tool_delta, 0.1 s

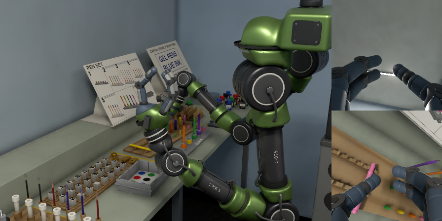R -25 575 1695, -48 71 51, 9 -54 84, 16, tips 0 -17 145, 12 16 146, -12 16 146. L -15 197 918, 17 -98 -14, -92 -21 34, 16, tips 0 17 145, 12 -16 146, -12 -16 147. Base. Camera 1545, 0 30 95, 100 0 0

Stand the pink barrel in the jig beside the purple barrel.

R491488520527460549501t500500499i500500500m500500500 L500500500500500500500t500500500i500500500m500500500 B500500500
